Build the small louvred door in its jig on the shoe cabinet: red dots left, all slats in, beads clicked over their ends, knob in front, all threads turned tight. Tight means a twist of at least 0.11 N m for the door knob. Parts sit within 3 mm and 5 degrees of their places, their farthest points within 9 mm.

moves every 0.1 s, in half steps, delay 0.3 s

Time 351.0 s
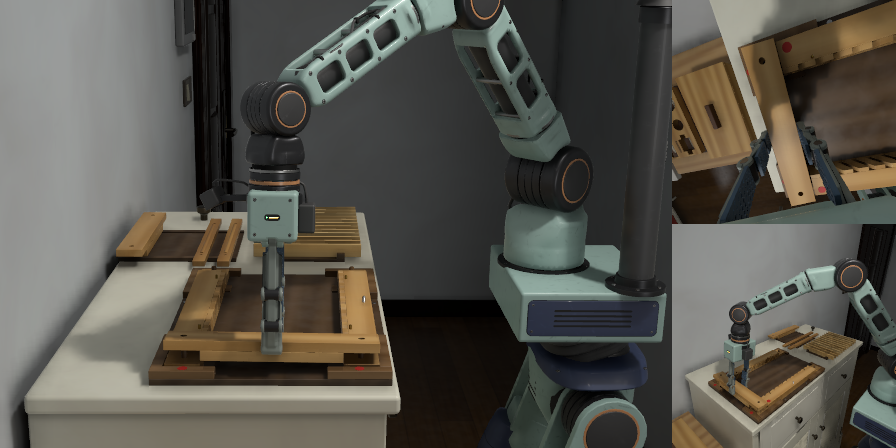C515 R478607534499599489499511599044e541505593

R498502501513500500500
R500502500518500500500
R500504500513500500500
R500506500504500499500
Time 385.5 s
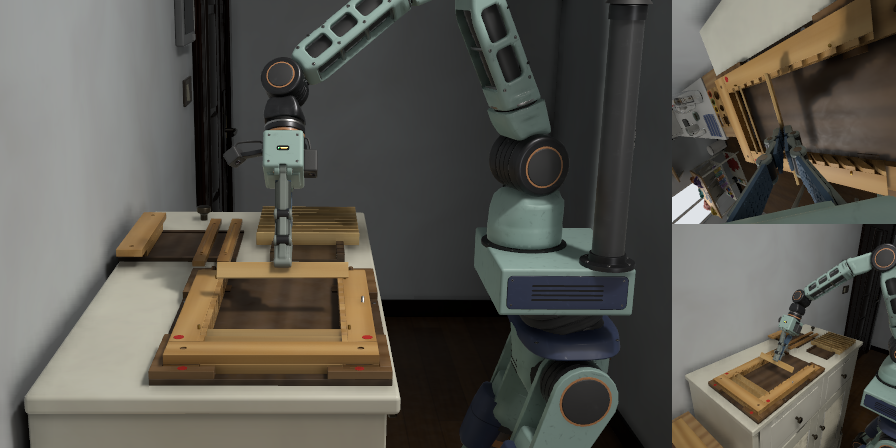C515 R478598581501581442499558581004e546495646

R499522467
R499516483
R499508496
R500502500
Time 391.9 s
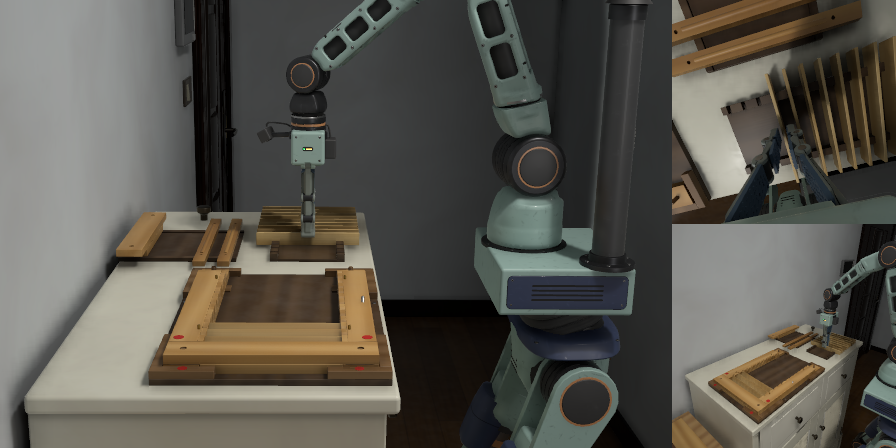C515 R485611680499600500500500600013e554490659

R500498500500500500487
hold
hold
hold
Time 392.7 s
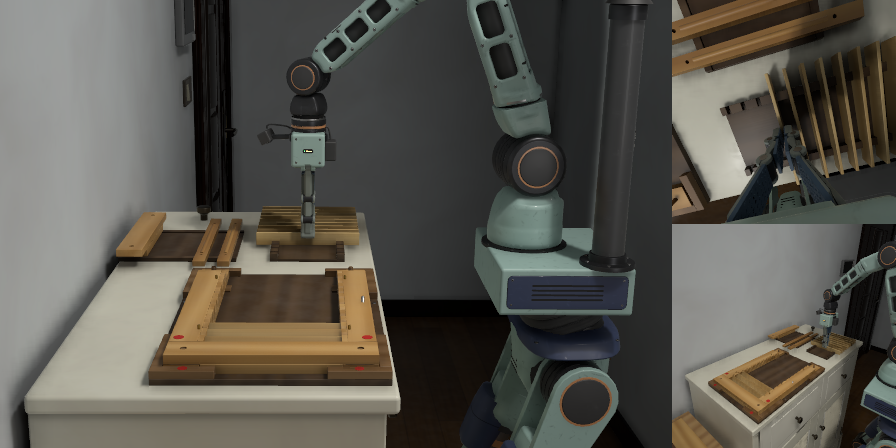C515 R485611680499600500499500600004e554490659

R500490500
R500476500
R501456494497500500500
R498442486
R496446464493500501500
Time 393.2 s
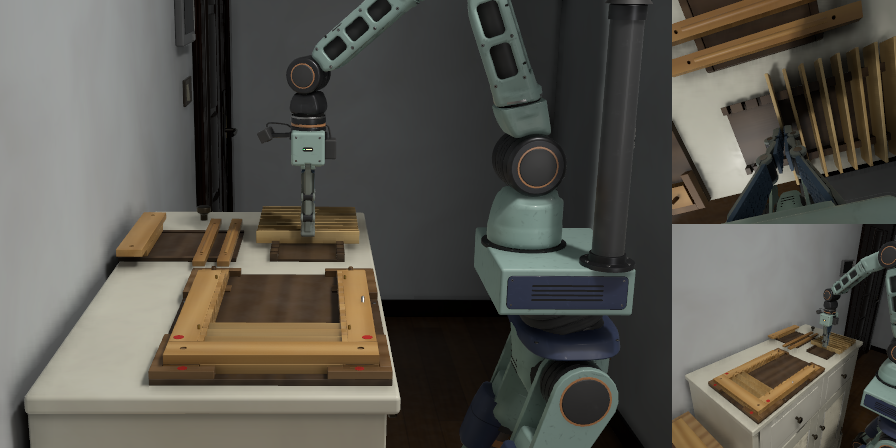C515 R485609680499600500499500600004e555490659

R496462439489500499500
R492480415483500498500
R491494398480500498500
R491502393479500499500
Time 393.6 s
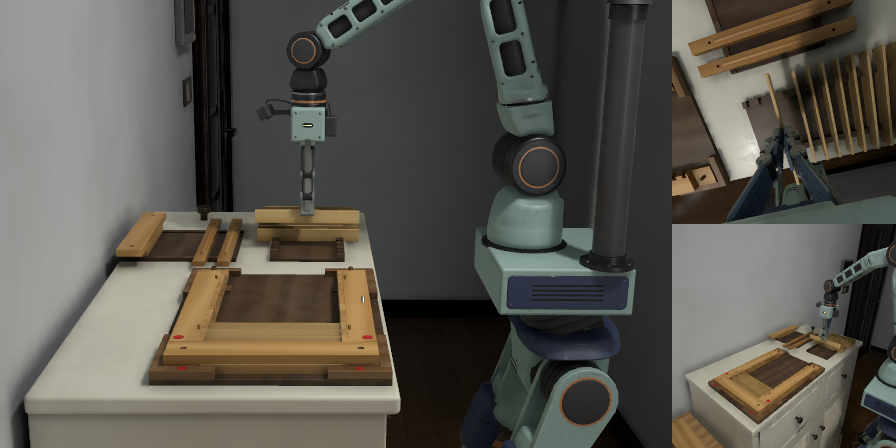C515 R485598672499600495499505600004e561488659

R491502393477500501500
R490502394477500501500
R490502394477498501500
R490502391477500501500
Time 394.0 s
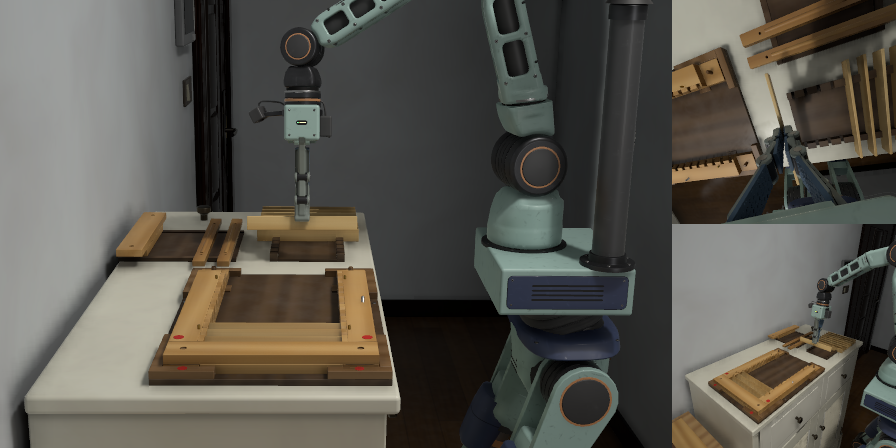C515 R483597649500598480500520598004e560489657

R490502394477500501500
R491500393477500501500
R490500394477500501500
R491502396479500499500
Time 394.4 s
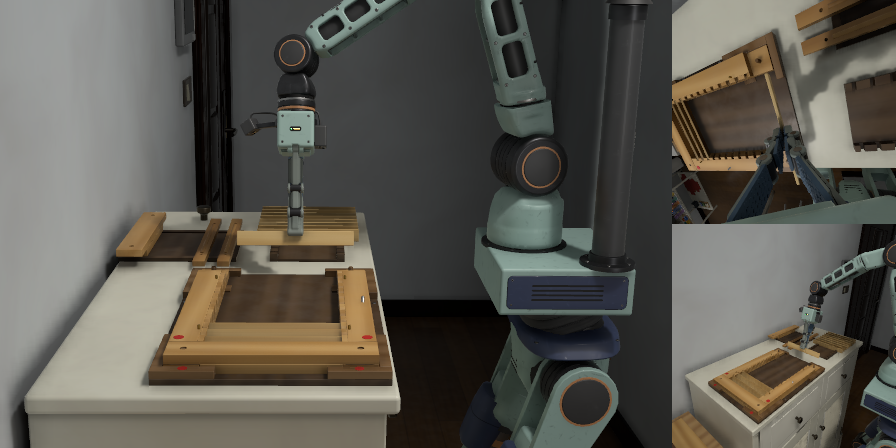C515 R481598625500593464499536593004e557490655

R490502394479500499500
R490502394477500501500
R491502396477500501500
R492506403480502501500
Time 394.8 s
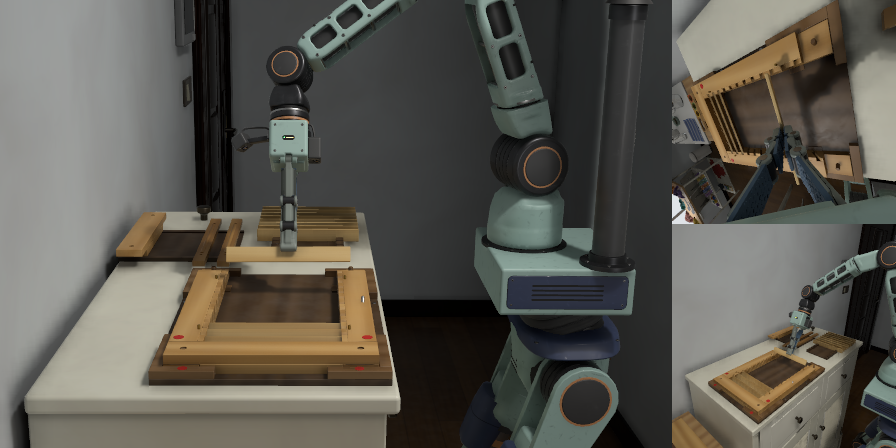C515 R479598602501587450499550587004e552492651

R494512409483500501500e471516475
R495522426487500500500
R496528446493502501500
R497522469496502501500
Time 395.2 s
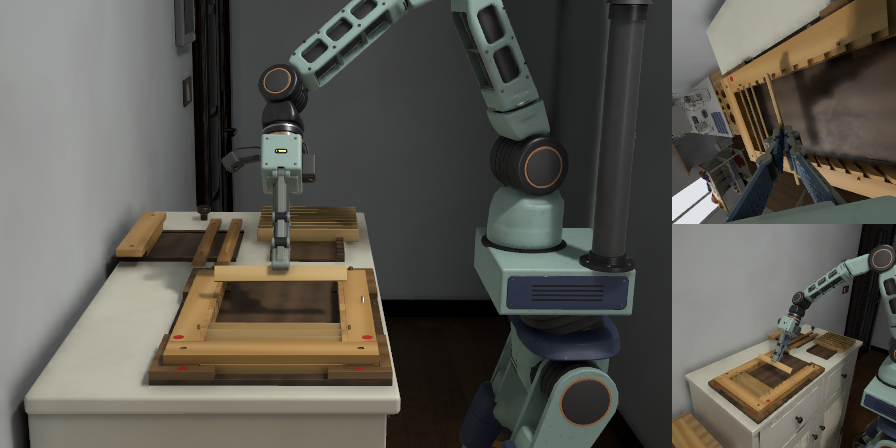C515 R478599580501579438499562579004e545495647

R500514484
R499508496
R499504498
hold
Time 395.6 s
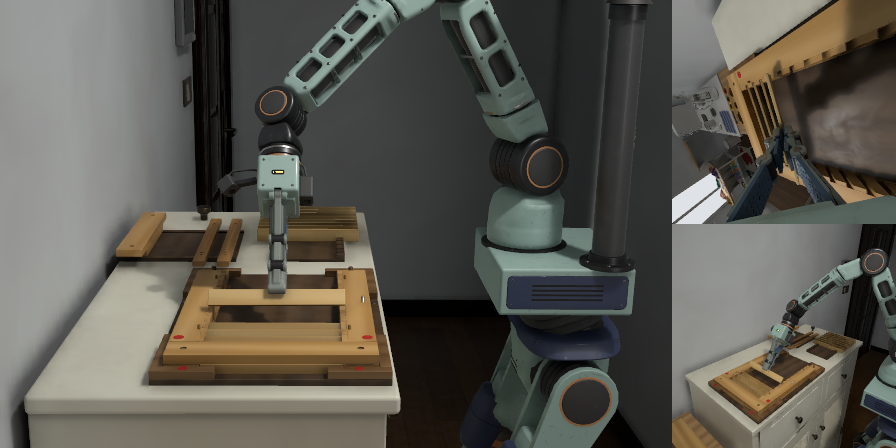C515 R477604572501576435499565576004e541497644

hold
R500502500500502503500
R500506497499502506500
R502510493
R504512489500500500500
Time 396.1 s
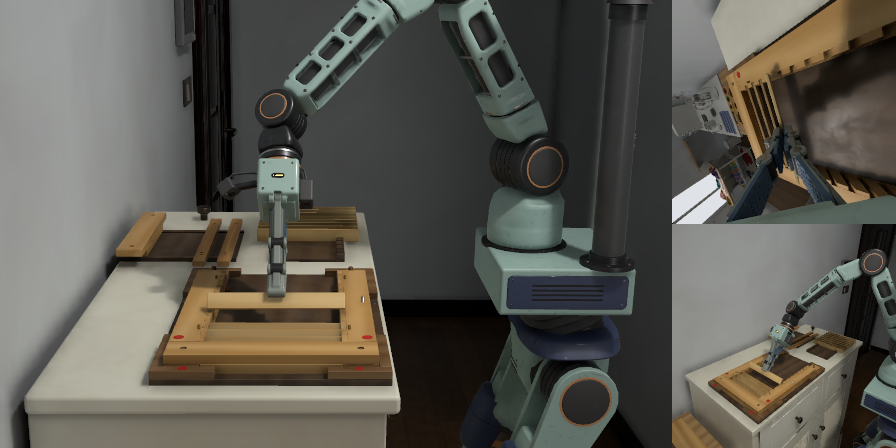C515 R477604571500576435499565576004e541498644

R502520483500498497500
R499524480500496497500
R497522481
R498518486
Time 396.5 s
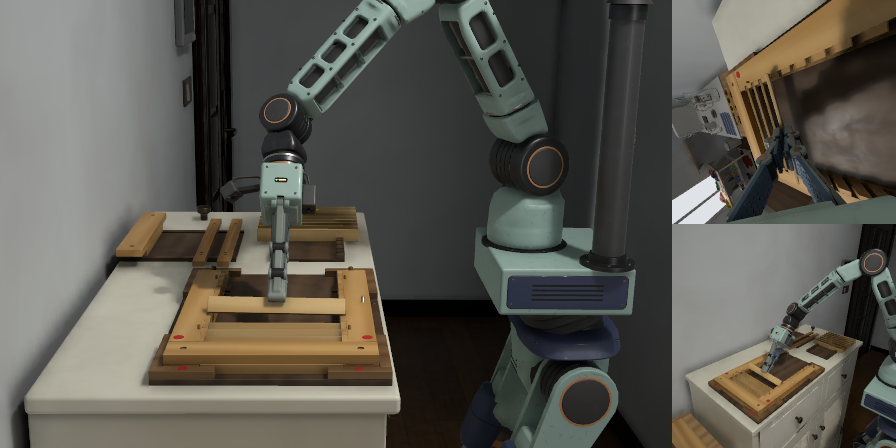C515 R477606570499576435499565576004e539499643

R501510492
hold
hold
hold
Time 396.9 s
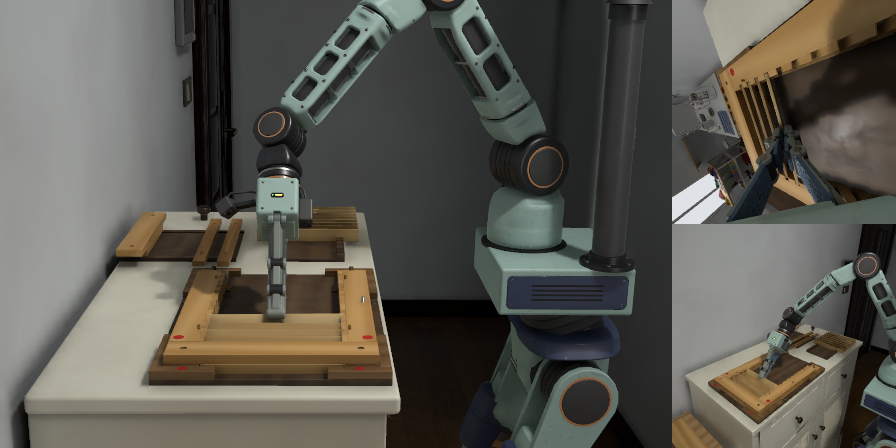C515 R477611566501576435499565576004e536501641

R500500500500500500510
R500500500500500500507
hold
hold
hold
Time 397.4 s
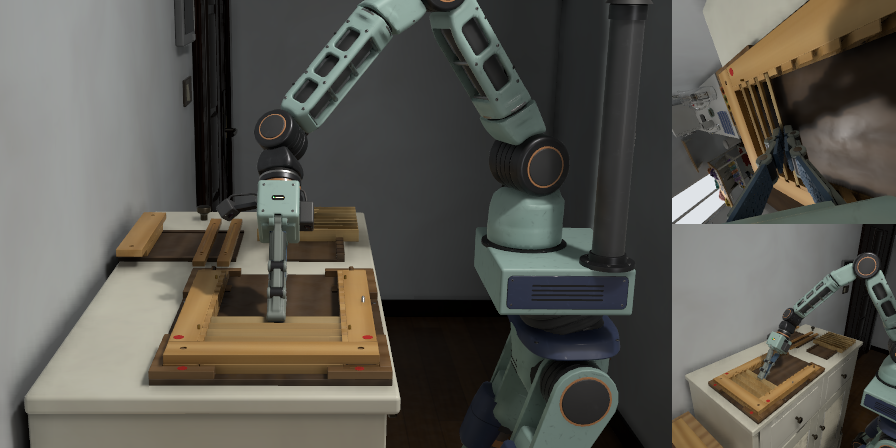C515 R477611566500576435499565576008e536501641

hold
R499492508
R500482518
R500464534
R499454552503500500500
R503460578509500498500
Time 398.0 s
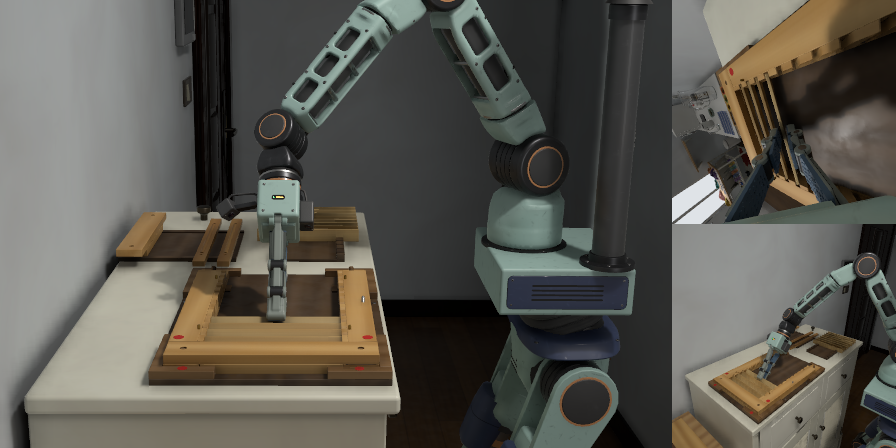C515 R477610567501576435499565576013e537500642

R507474596514500498500
R507486606517500499500
R509496607518500500500
R507502609520500499500
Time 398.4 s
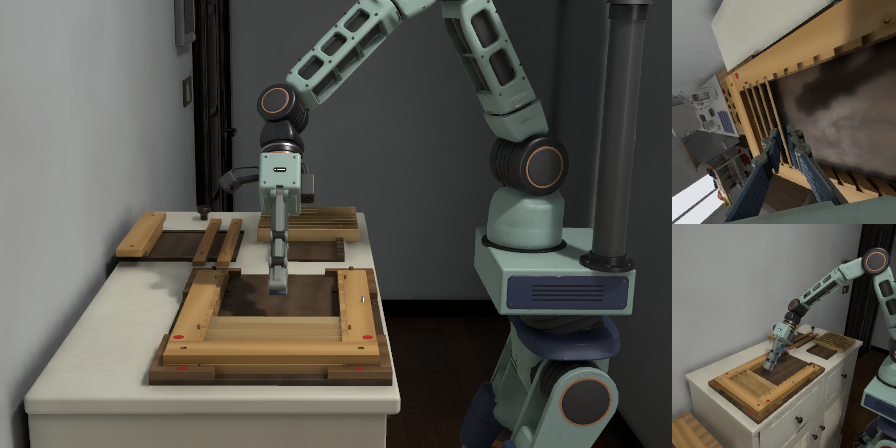C515 R478601581500579438499562579013e545495648

R507500609522500498500
R507500611523500499500
R508502610521498501500
R507500609521498501500
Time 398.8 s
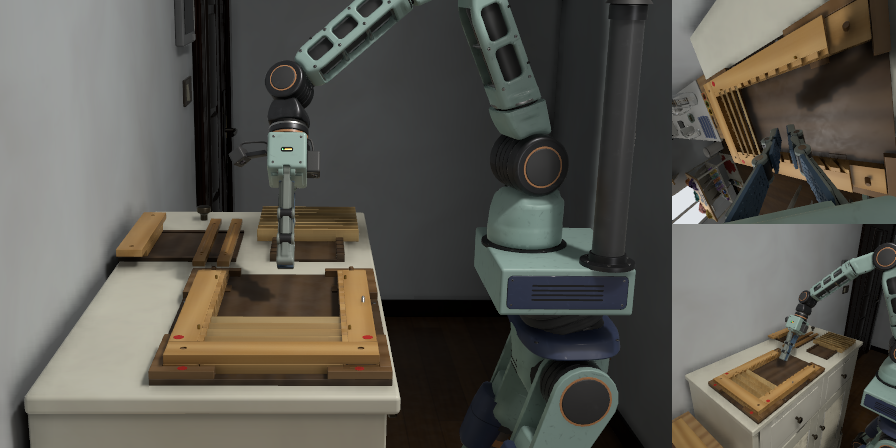C515 R479600604500586449499551586013e552491652

R507500611523500499500
R508500610522500498500
R509502607520500499500
R507500609521500501500
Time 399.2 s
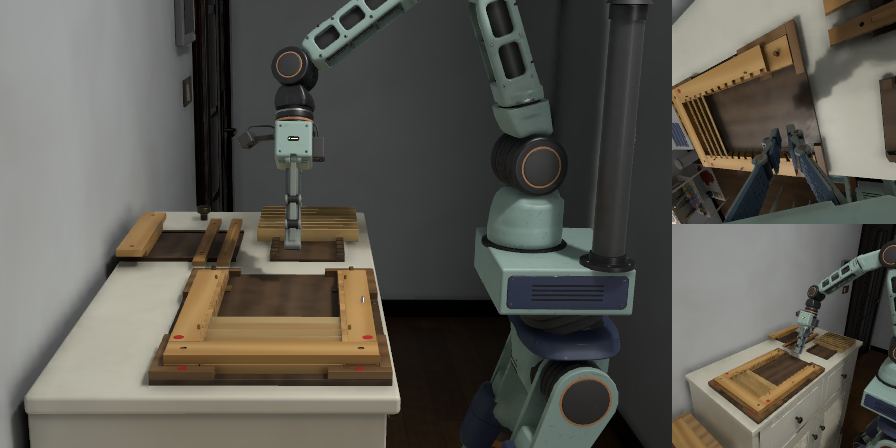C515 R481600628499593464498536593013e556490656

R508500610521500501500
R508500610521500501500
R507500609523500499500
R506500604520500499500
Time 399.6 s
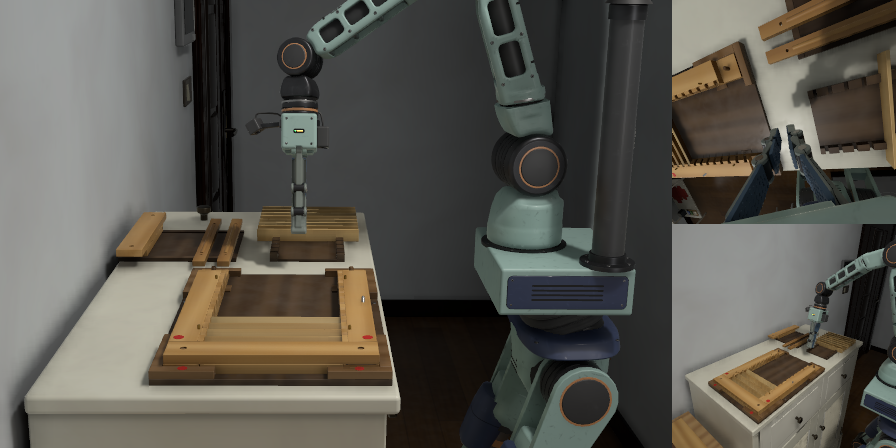C515 R483600652499597478499522597013e559489659

R507504596518500500500
R506516576516500500500
R504524554513500500500
R502526530
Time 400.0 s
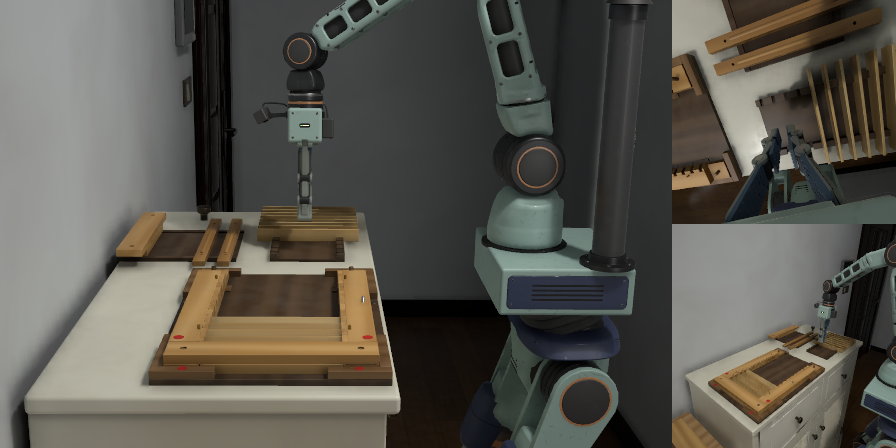C515 R484600676499600492499508600013e559489661

R501520510
R501512502
hold
hold
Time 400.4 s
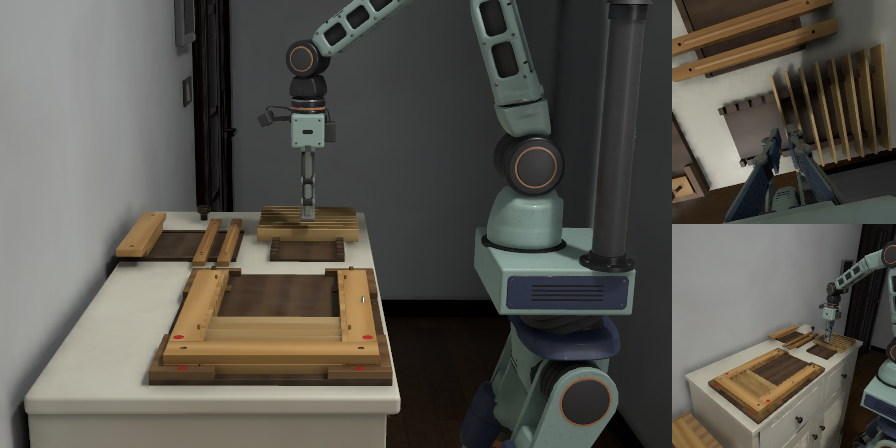C515 R485605686499600499499501600013e556490662

hold
hold
R499504498
R500512500
R500520500
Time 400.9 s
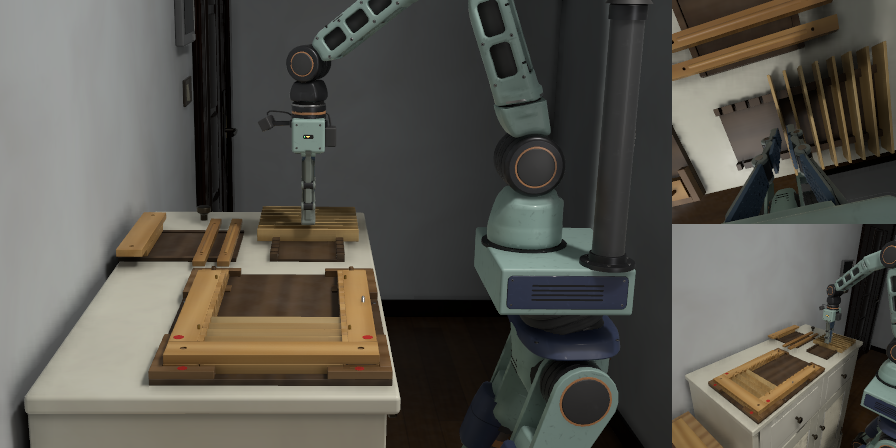C515 R485606686499600499499501600013e555490661

R500522500
R500518500
R500512500
R500506500
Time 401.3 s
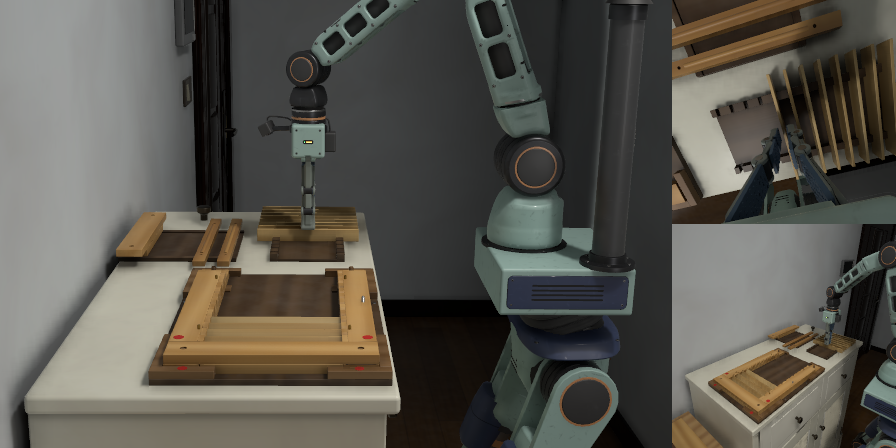C515 R485610686499600499499501600013e553491661

hold
hold
R500500500501500502487
hold
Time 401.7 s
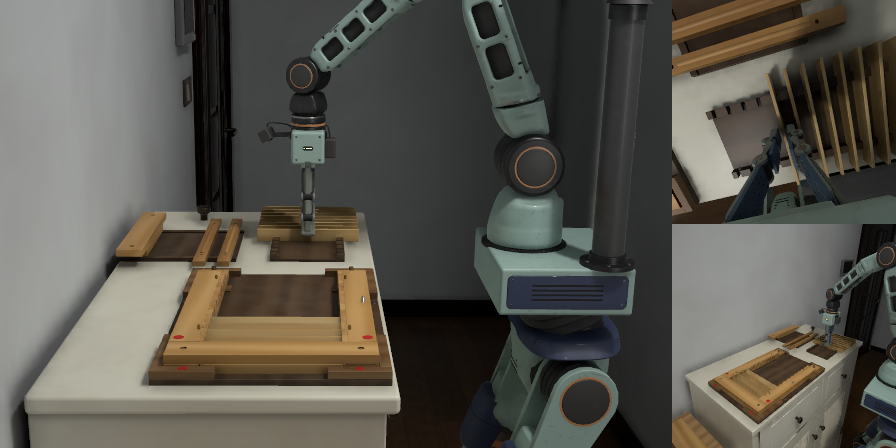C515 R485611686499600499499501600013e552491662

hold
hold
hold
hold
hold
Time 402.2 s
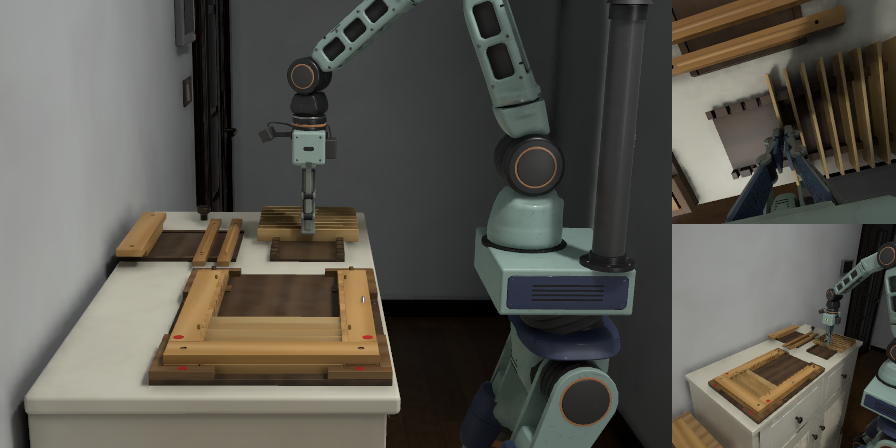C515 R485611686499600500499500600004e553491661

hold
R500488500
R500474500
R499456496499500498500
R498444486496500498500
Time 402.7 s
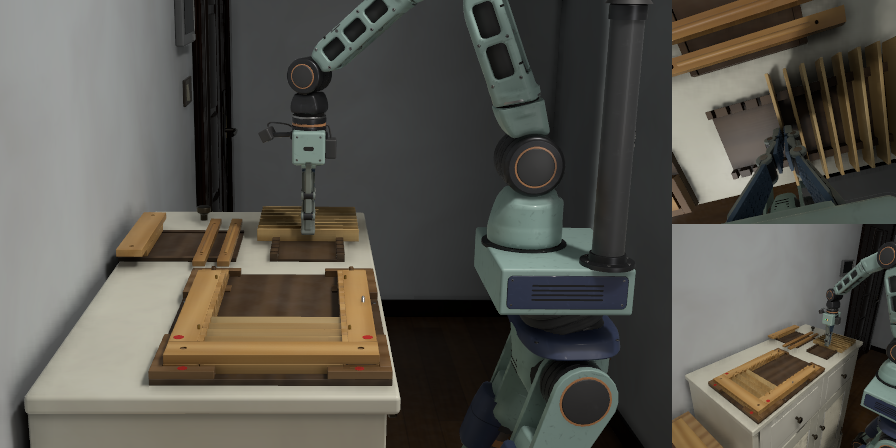C515 R485610686499600500499500600004e553491661

R498448463492500499500
R496462439489500499500
R492480415484500500500
R489494400480500498500
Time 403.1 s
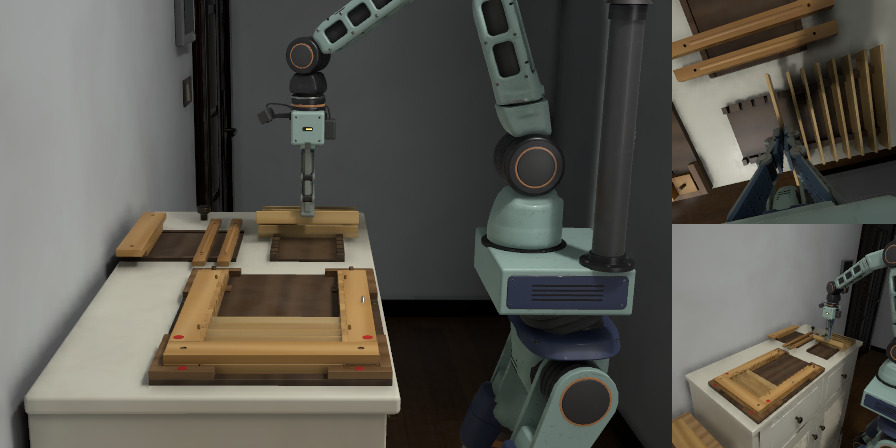C515 R485600682499600497499503600004e559489661

R491500393479500499500
R491502393477500501500
R493502394477500501500
R491502393477500501500
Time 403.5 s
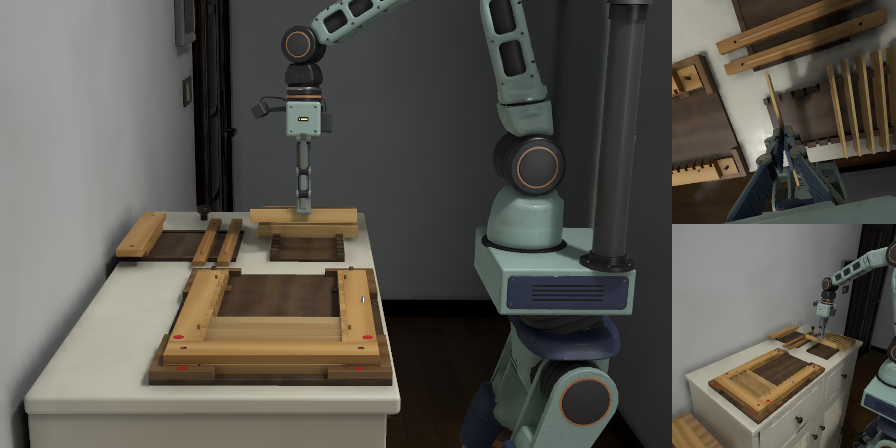C515 R483597661500599484499516599004e560489659

R490502391477500501500
R490502394479500499500e485506482
R491502396479500499500
R491502393477500501500
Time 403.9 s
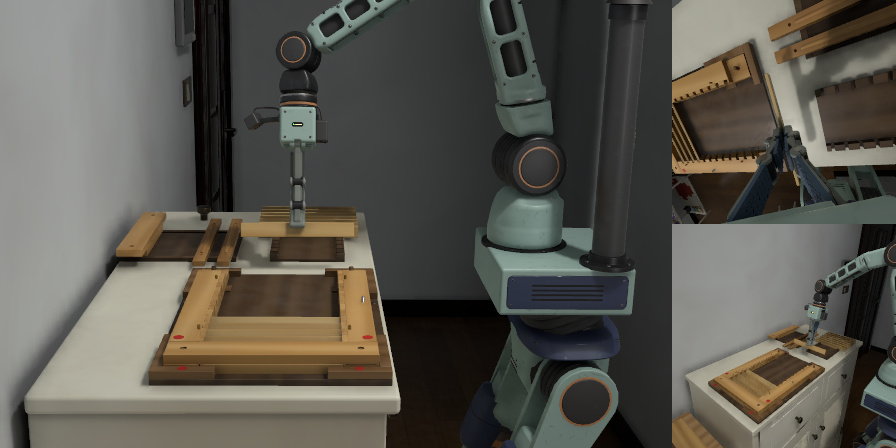C515 R481597638500595468499532595004e558489657

R491500396477500501500
R490500394477500501500
R488502392477500501500
R490504394479500499500
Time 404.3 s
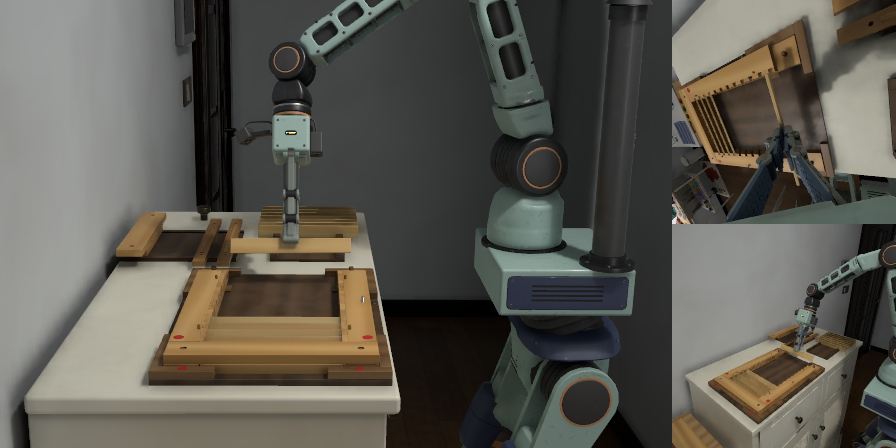C515 R480597614500588453499547588004e554491653

R491508401480500501500
R494514409483500501500
R495520426487502500500
R496526446493502501500
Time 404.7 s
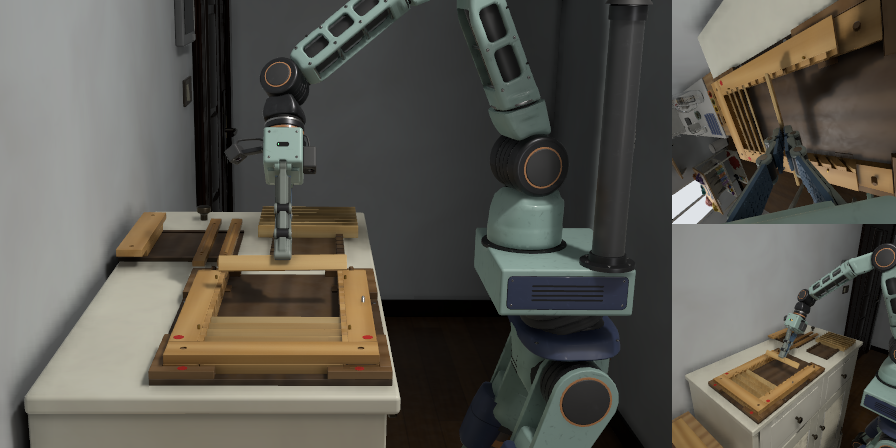C515 R478598591501580441499559580004e547494650

R497524469
R500516484498500501500
hold
R499502498
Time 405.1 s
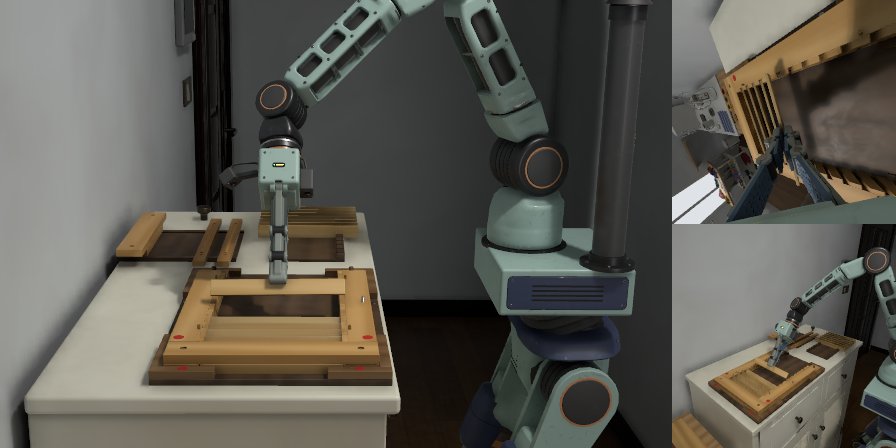C515 R477603578501577436499564577004e542497646

hold
hold
R500504500500502503500
R500506497498504504500
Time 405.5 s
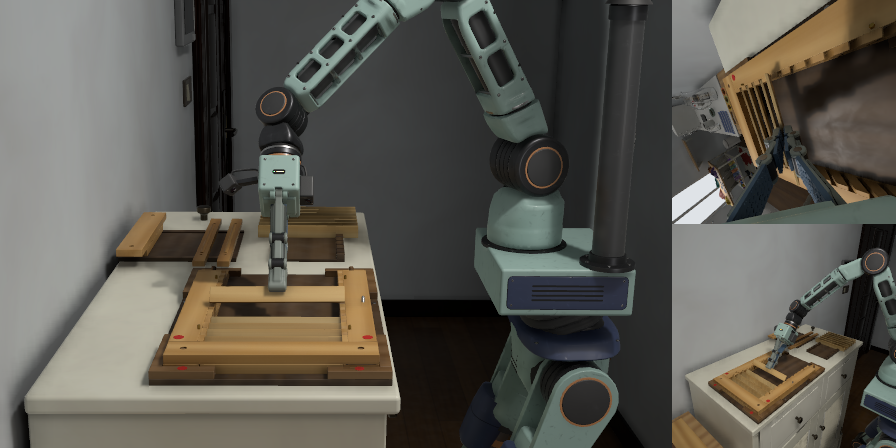C515 R477604578501576435499565576004e541497646

R502510493
R501514489500500500500
R500520482500498497500
R499524480500496497500
